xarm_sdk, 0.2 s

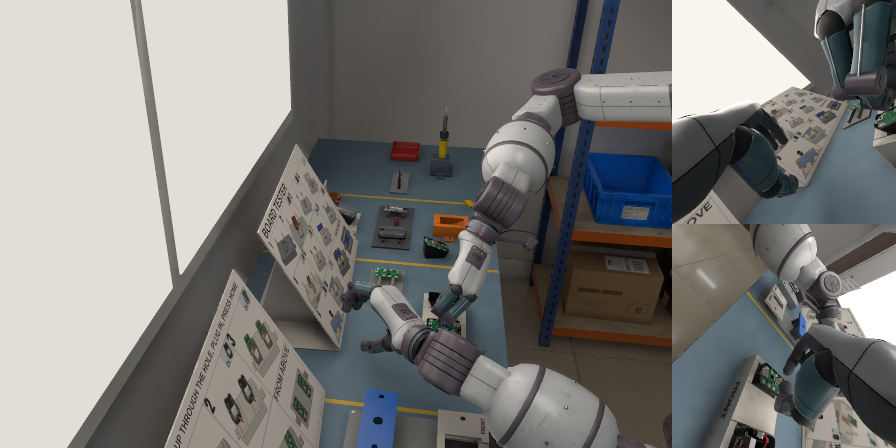R 684 39 868, 46 0 -89, 12 99 6, 3, tips 24 42 133, 27 75 135, 9 54 92. L 829 119 889, 59 -40 -70, -40 61 -68, 57, tips 21 -19 153, 30 -97 155, 5 -97 154. Base. Camera 709 1095 1660, 15 -86 -49, -99 -17 0
right.set_servo_cartesian([684.2, 38.8, 868.5, 175.9, 27.1, 171.1])
right.set_gripper_position(19)
right.move_thumb(24.0, 41.7, 132.8)
right.move_index(26.7, 75.0, 134.7)
right.move_middle(8.6, 54.3, 91.9)
left.set_servo_cartesian([829.0, 119.3, 889.1, -135.7, 11.3, -135.5])
left.set_gripper_position(408)
left.move_thumb(21.2, -19.3, 153.1)
left.move_index(30.0, -97.0, 154.7)
left.move_middle(5.5, -96.6, 154.3)
base.move(0.0, 0.0, 0.0)

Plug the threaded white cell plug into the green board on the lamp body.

right.set_servo_cartesian([684.9, 38.8, 863.4, 174.8, 33.0, 170.5])
right.set_gripper_position(0)
right.move_thumb(25.0, 47.7, 130.8)
right.move_index(27.7, 70.0, 132.7)
right.move_middle(8.6, 54.3, 87.9)
left.set_servo_cartesian([829.3, 119.5, 888.9, -135.7, 11.3, -135.5])
left.move_thumb(21.2, -19.4, 153.1)
left.move_index(30.0, -96.9, 154.7)
left.move_middle(5.5, -96.9, 154.9)
base.move(0.1, -0.1, 0.0)
